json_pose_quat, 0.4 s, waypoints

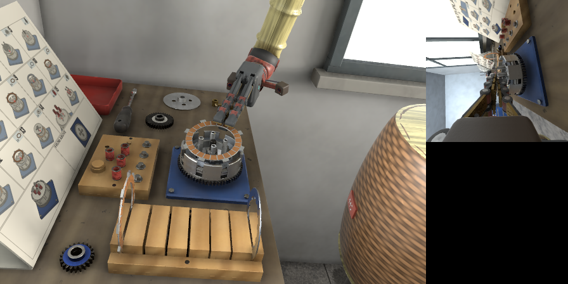R 489 -48 920, 17 97 -20, -3 -19 -98, 2. Base. Camera 432 551 1256, 11 -83 -55, -97 -20 12
{"arm": {"position": [0.489, -0.048, 0.920], "rotation": [0.632, -0.771, 0.066, -0.056], "gripper": 0.002}, "base": [0.000, 0.000, 0.000]}

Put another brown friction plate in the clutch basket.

{"arm": {"position": [0.489, -0.049, 0.907], "rotation": [0.632, -0.770, 0.066, -0.056], "gripper": 0.000}}
